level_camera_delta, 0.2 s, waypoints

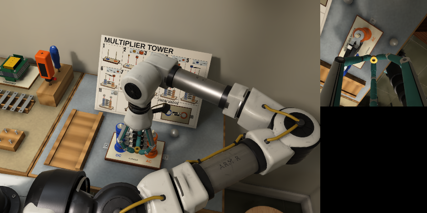R -8 752 497, 0 100 0, -15 0 -99, 15, tips 0 -13 199, 12 7 199, -12 7 199. Base. Camera 870, 6 74 67, 100 -9 0

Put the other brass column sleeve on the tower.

R538447542500502500486t500509497i487492495m512492495
